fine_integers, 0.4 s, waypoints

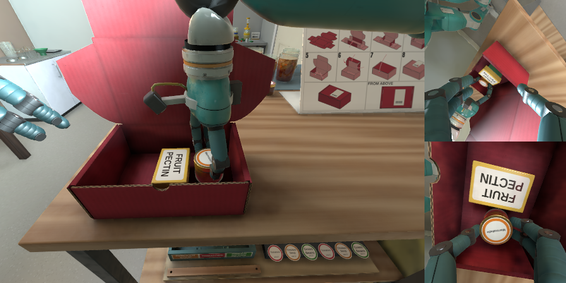R 417 -17 51, 0 0 -100, 97 23 0, 46, tips 0 -32 145, 12 32 147, -12 31 147. L 407 197 144, -3 -64 -77, 78 47 -42, 76, tips 0 47 146, 12 -46 146, -12 -47 146. Base. Head -4 37. Camera 195 -6 258, 80 -6 -60, -7 -100 0
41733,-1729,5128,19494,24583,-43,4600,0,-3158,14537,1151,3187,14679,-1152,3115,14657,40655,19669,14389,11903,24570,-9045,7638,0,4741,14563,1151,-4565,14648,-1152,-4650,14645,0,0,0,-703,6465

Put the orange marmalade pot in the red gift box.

41758,-1671,4303,19485,24587,9,4796,0,-3347,14538,1151,3383,14685,-1151,3311,14664,40663,19683,14418,11903,24567,-9044,7617,0,4751,14561,1151,-4599,14648,-1152,-4617,14645,-20,21,1,-703,6465
